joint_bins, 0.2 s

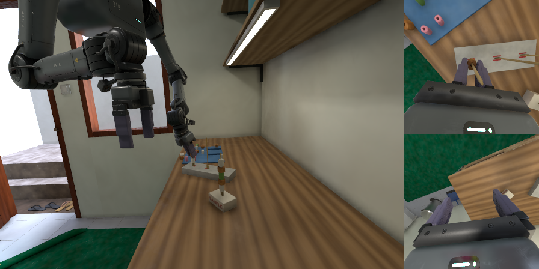R joints -33 -5 8 131 5 -98 -14, 239 -290 298, 0 0 -100, 0 100 0, 94. L joints 15 32 -83 91 -15 -77 -29, 244 169 103, 22 31 -93, 82 -57 0, 21. Torso joints 734. Base. Camera 488 -696 394, -20 96 -21, 98 20 -6

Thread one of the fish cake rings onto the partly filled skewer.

128 128 128 128 128 128 128 255 129 127 126 126 129 130 128 53 128 128 128 128
